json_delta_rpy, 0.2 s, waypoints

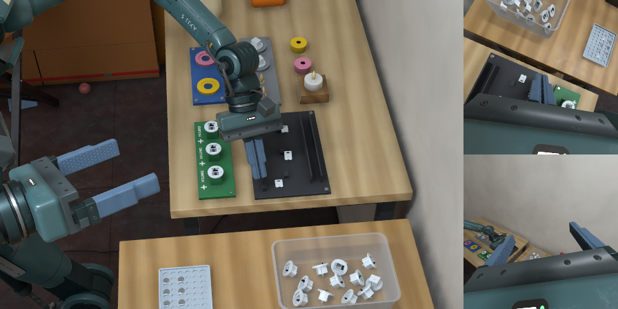R 401 -185 1281, 81 58 -7, 56 -74 37, 110. L 528 178 858, 22 -51 -83, -93 -36 -2, 2. Base. Camera 592 -748 1946, -8 66 -75, 100 9 -3

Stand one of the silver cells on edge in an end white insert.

{"right": {"position": {"x": 0.0, "y": -0.1, "z": -0.1}}, "left": {"position": {"x": -14.2, "y": 0.6, "z": 4.9}, "rotation": {"roll": 1.4, "pitch": -1.5, "yaw": 13.8}, "grip": 0.00}, "base": {"forward": -0.2, "left": 0.1, "turn_left": 0.0}}
